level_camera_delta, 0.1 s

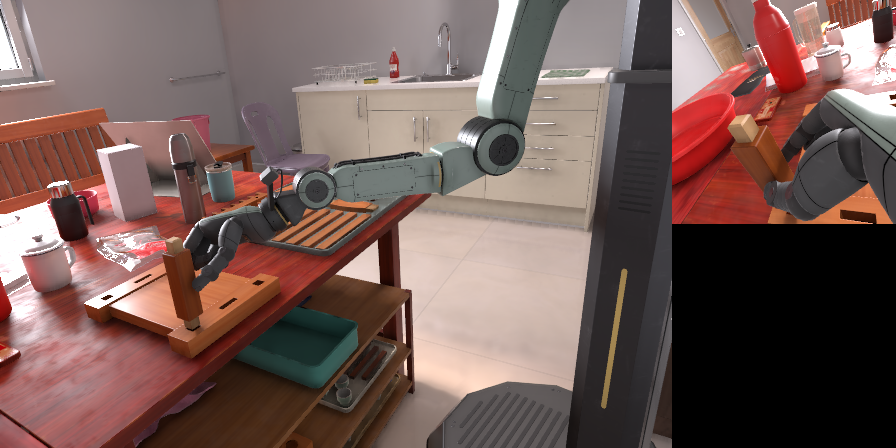R -274 346 694, -45 55 -70, -84 -1 54, 14, tips 20 34 148, 21 79 150, 8 54 76, -14 51 68. Base. Camera 469, -3 36 93, 100 9 0

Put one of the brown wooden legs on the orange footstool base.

R500504500500500500486t502516496i502483495m500500501r500499500 B500500500
